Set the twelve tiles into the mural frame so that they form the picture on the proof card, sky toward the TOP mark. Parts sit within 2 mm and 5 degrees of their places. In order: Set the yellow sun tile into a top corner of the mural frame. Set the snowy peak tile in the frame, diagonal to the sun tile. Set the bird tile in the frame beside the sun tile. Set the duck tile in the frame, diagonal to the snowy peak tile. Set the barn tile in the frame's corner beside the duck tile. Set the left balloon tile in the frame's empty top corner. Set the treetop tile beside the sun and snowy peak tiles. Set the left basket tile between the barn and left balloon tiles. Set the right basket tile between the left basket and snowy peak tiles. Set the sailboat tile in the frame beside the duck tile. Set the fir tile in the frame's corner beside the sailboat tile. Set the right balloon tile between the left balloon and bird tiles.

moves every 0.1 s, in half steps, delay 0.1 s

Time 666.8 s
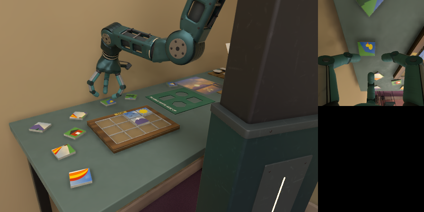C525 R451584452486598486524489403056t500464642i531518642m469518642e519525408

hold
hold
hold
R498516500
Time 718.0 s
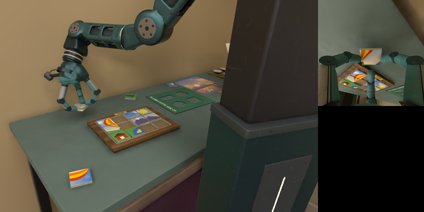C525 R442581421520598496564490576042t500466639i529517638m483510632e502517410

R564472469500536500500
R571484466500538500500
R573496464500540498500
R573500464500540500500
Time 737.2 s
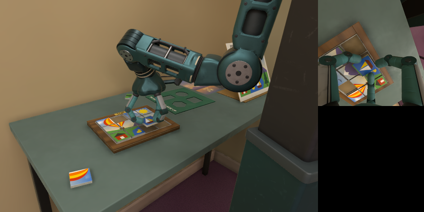C525 R500585399511598484462490408042t500466638i517510632m471517638e549530369

R500516500m511490493
R500512500m511490493
R500508500m511490493
R500504500m511490493
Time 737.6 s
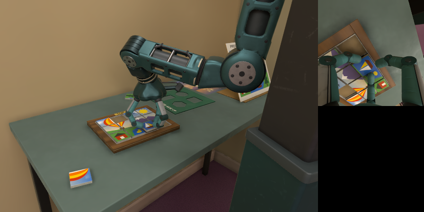C525 R500588399509598484462489408042t500466638i517510632m471517638e549530369

Rm511490493
Rm511490493
Rm511490493
Rt500508496m509492495
R500496500t500503499m503497499
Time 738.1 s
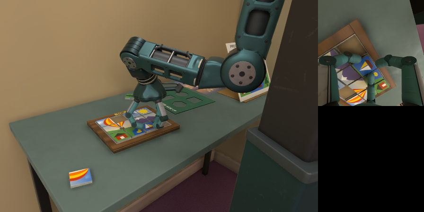C525 R500588399509598484462489408042t500466638i517510632m471517638e549530369

R500490500t500499501m500500501
R500484500t500498502i501501500m499501502
R499478504t500498502i502501500m498501503
R489472524501502504500t500496505i508504503m496502506
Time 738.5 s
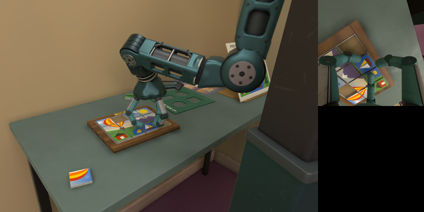C525 R500585399509598484462489408045t500464640i518510632m470517640e549530369

R476466548504504511500t500499502i512507509m498501503
R468466571505506517500i511506509m500500501
R463468587504508519500i507504506m501499498
R461478594506510522500i504502503
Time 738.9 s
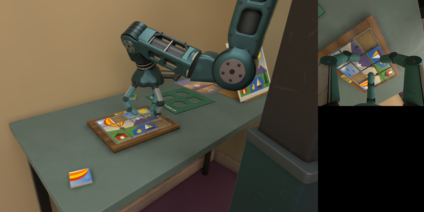C525 R492578415496599487459486410055t500464642i530517641m469518642e544530373

R461488596506510522500m500500499
R463496597506510522500
R465498599508510524500
R465500599508510524500
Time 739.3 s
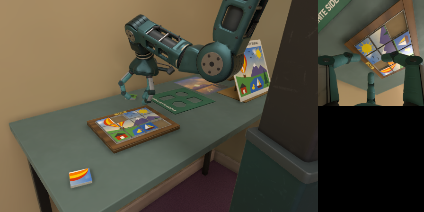C525 R485577433482598491455483412056t500463642i531518642m468518642e537528381

R465502599508510524500
R465502599508510524500
R467504599508510524500
R467512598508510524500
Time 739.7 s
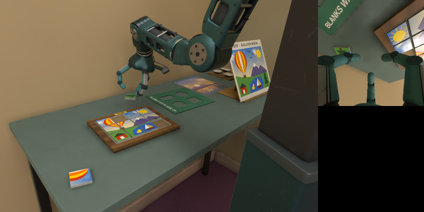C525 R476578457463593498452479415057t500463642i531518642m468518642e532525391

R470520594508508524500
R475526579506508520500
R482526560505506515500
R492518531504504509500
